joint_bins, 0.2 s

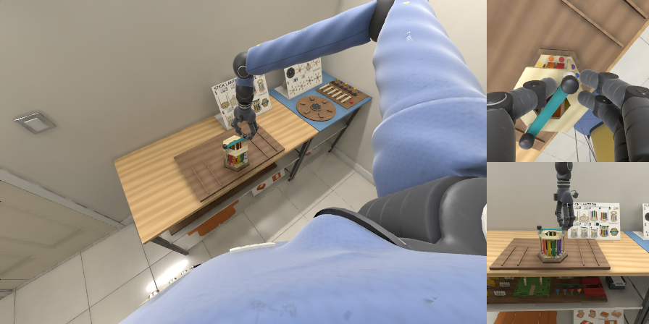R joints 100 41 -119 106 -66 1 -73, 734 -257 212, 0 0 -100, -70 -72 0, 27, tips 0 -26 177, 15 24 178, -15 24 178. Torso joints 861. Base. Head -20 55. Camera 126 -32 886, 53 -19 -82, -34 -94 0

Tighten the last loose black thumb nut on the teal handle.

135 125 118 130 135 132 57 45 128 128 128 128 128 128 128 128 128 126 128 128 128 128 128
